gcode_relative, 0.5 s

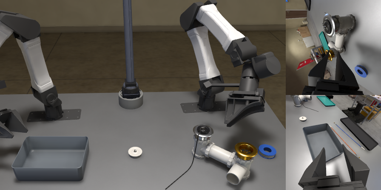R 315 -348 129, 57 66 -49, 82 -44 35, 53. L 318 283 120, 73 -34 -59, -37 53 -76, 24. Camera 1026 -55 677, -84 9 -53, 10 99 0

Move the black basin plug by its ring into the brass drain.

T1 G91 G1 X58.6 Y108.6 Z35.4 A-10.1 B-15.6 C30.0 S53.1
T2 G91 G1 X6.5 Y-18.3 Z17.4 A13.8 B-3.6 C-14.8 S24.4
